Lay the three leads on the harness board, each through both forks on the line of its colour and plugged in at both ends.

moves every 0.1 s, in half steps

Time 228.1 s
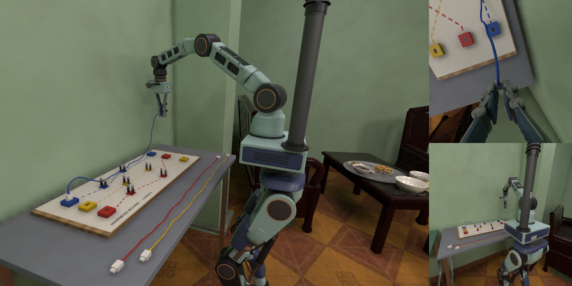C516 R428556569503600506408500538011e493469510

hold
hold
hold
R500502498
R496508493499510506500
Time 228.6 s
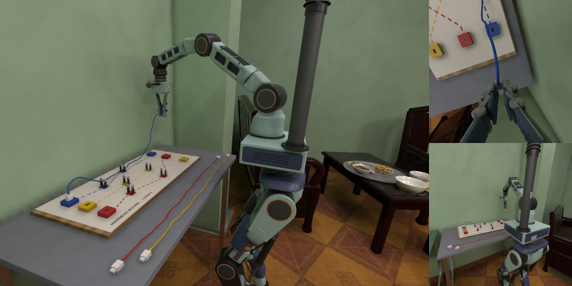C516 R428555569502600506408500538011e494468510

R493516487497522515500
R488522480496532521500
R486530474493540524500
R483542469485540517500
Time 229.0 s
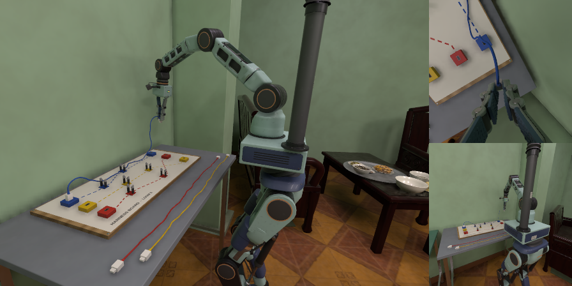C516 R426560565489599504420489558011e497463508

R483552467476538511500
R480562465468526503500
R480566463463510498500
R480568463465488501500
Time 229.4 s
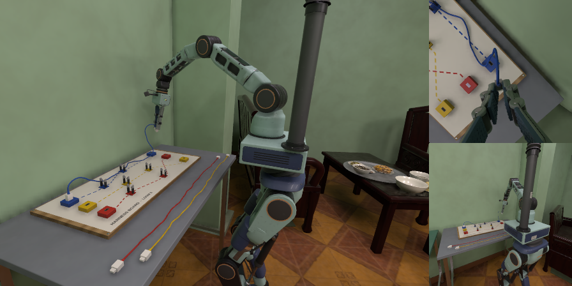C516 R422573557486598484433502574011e494472515

R480568463471470510500e486574548
R482560465479460517500
R486554470485458517500
R489552476487458517500
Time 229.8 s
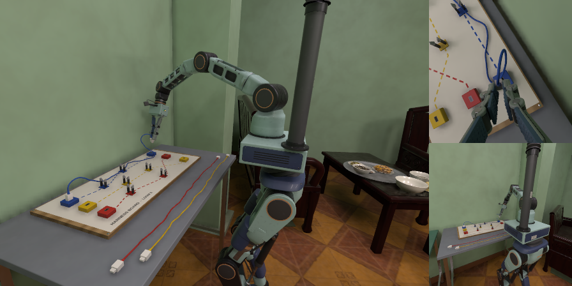C516 R418586550485592464415506552011e492487524

R490552484489462517500
R494544491492472512500
R500530498495482507500
R502514500497492505500
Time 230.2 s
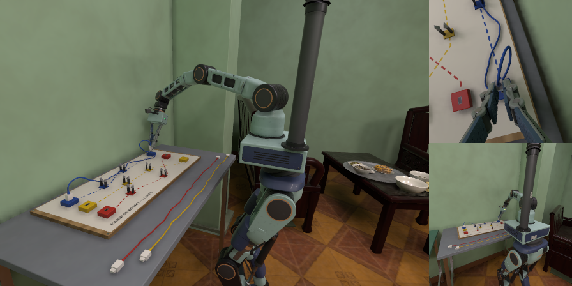C516 R417595548485588455405501532011e491500529

hold
R500500500
hold
hold
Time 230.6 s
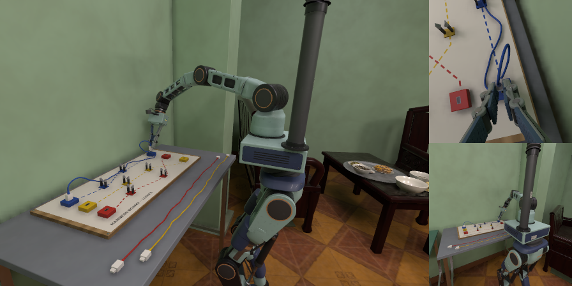C516 R417596548485587454405500532011e491500529

R499506506500498498500
R498510509499498496500
R498512500499498496500
R499510488499500496500
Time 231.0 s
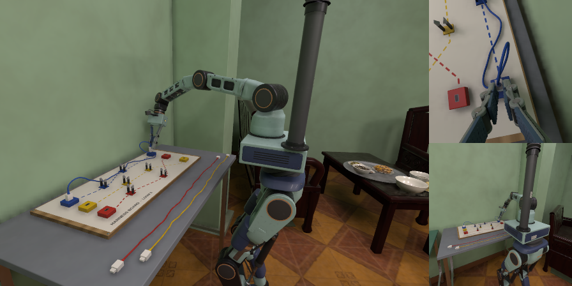C516 R417598548487588453405502530011e490505529

R501506477
R500502473
R499496476
R501492487
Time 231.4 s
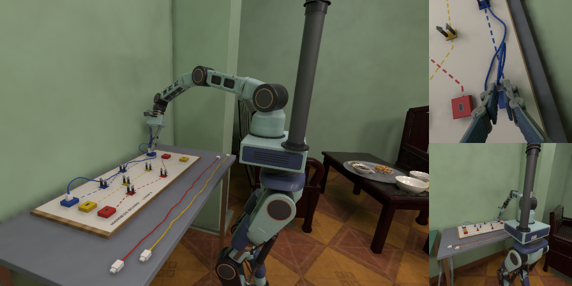C516 R417598543488588453405503531011e490501527

R500492508
R500492527
R500496531
R501500524
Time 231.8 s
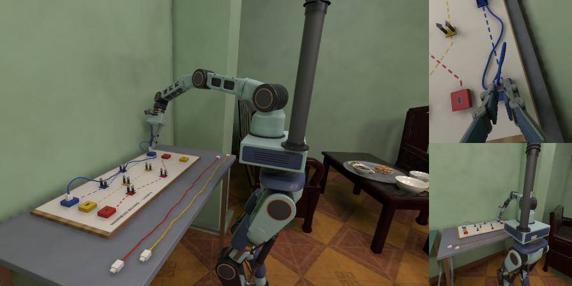C516 R417596548488588453405503531011e490504529

R499500513
R499500504
hold
hold
R502504500503500503500
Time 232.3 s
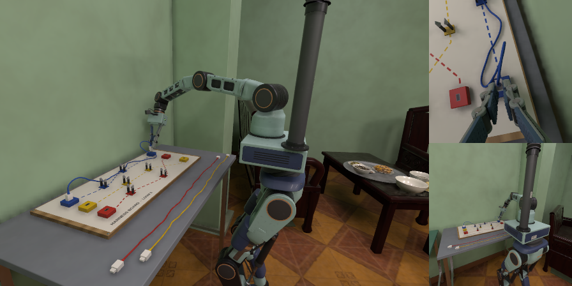C516 R417597549488588453405503531011e490507529

R504506499506502507500
R502506500
R500506500
R500510500
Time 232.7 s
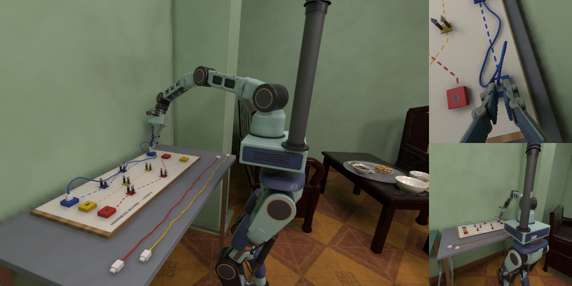C516 R417598549485588456405499532011e491502529

R500510502
R502512502
R502520500
R504526499
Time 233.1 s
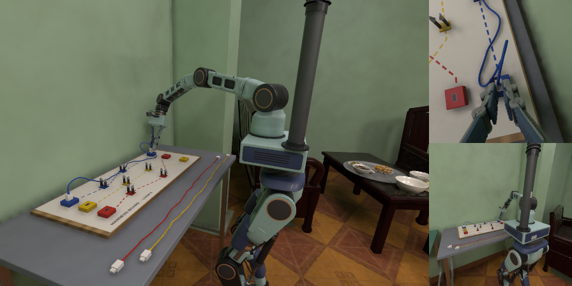C516 R417599549484588455405499532011e491503530

R504534499
R504536499
hold
hold
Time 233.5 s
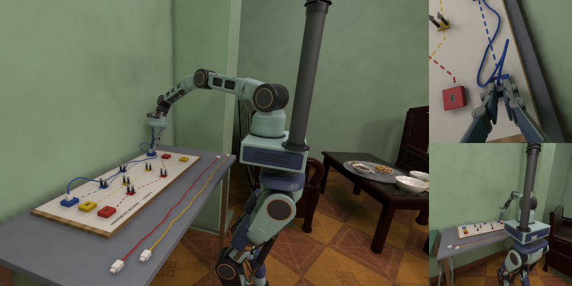C516 R417601549483588455405499532011e491504530

R504516499
R502508500
R500502500
R500498500
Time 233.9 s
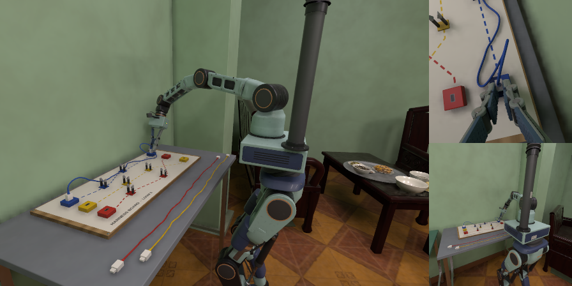C516 R417601549484588455405499532011e491504530

R500496500
hold
hold
R500500500
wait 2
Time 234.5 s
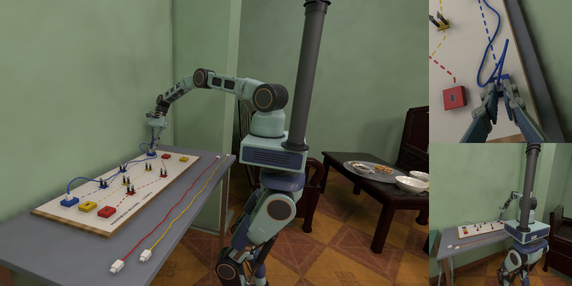C516 R417601549485588455405500532011e491504530

hold
R500500500500500500517
hold
hold
hold
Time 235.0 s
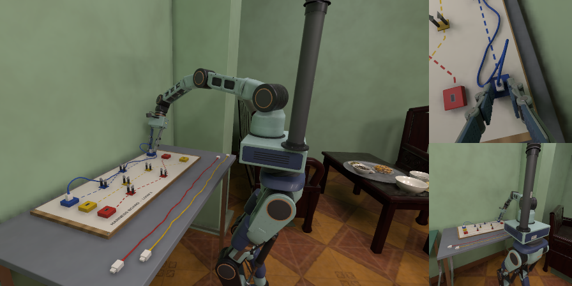C516 R417601549485588455405500532028e491504530

hold
hold
R504478509500500500504
R510454520500502500500
R525432523500510498500
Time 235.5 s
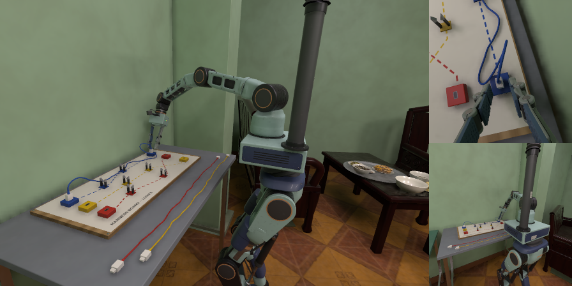C516 R418596551484588456405499532032e492501530

R540424516499518494500
R553424499498532490500
R561436479496544489500
R549452463495550487500
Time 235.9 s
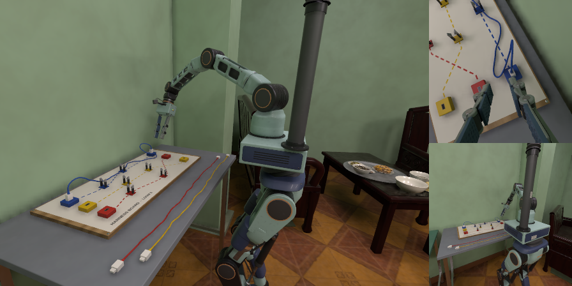C516 R428581551480589458415505553032e501478528

R527466455495550487500
R503480446495548487500
R488486443495548487500
R477492439495548485500
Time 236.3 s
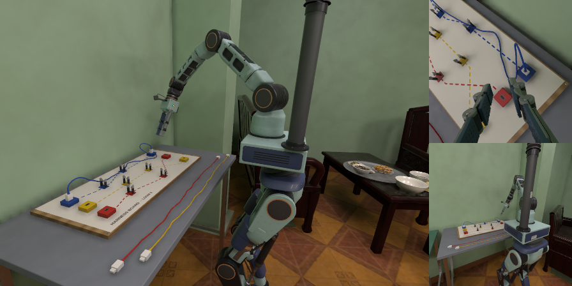C516 R431576542474589464438513577032e505462518

R473496440495548485500
R468498437495548487500
R466496438497550488500e480478435
R466496438497550488500
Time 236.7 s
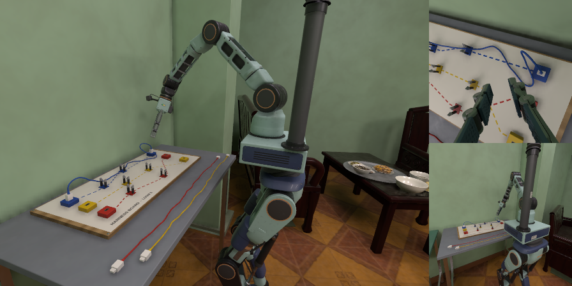C516 R424574527471592472477522595032e501457505

R466498438495548487500
R466498438496548489500
R466498438496550489500
R466496436496550489500
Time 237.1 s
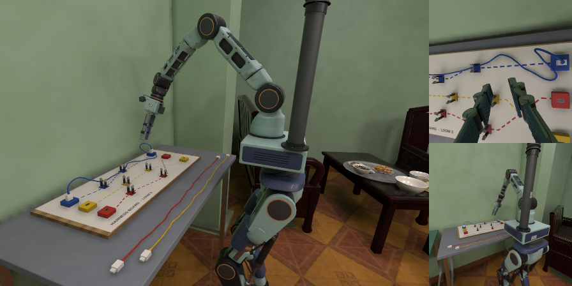C516 R417574513471594480514525596032e497454492

R466496438496550491500
R466496438496550491500
R466496438494552491500
R466498436494550491500
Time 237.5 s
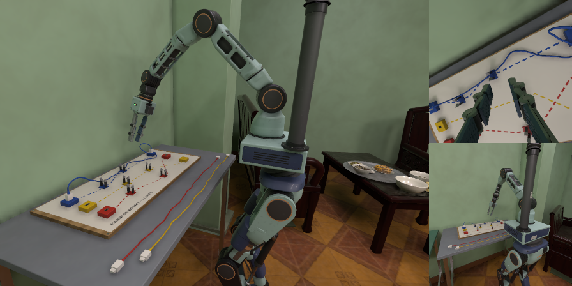C516 R410573499473595487551525582032e493455477

R466498436494550491500
R466498436496552493500
R466498438496552493500
R468500435494550493500
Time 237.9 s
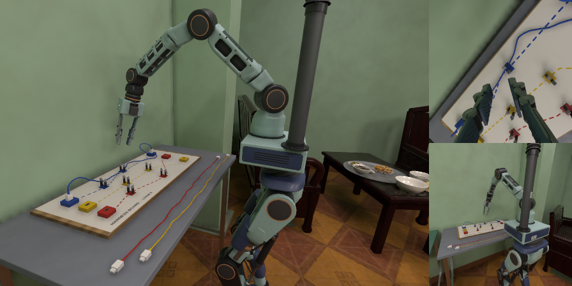C516 R403573485476597494579523557032e489459462

R465500434494550493500
R465504432494552493500
R466506427494552493500e480548433
R468510427496550493500
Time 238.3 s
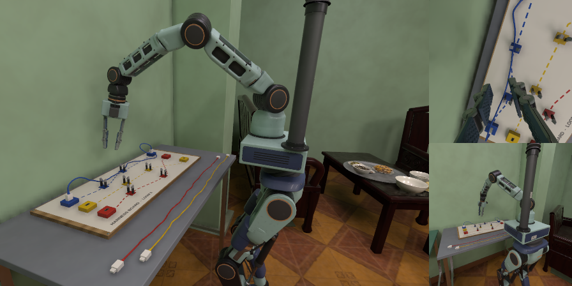C516 R395574470481598499596519522032e485467448

R467516421496550493500
R466526415495550495500
R466532409495550495500
R471534414495544495500
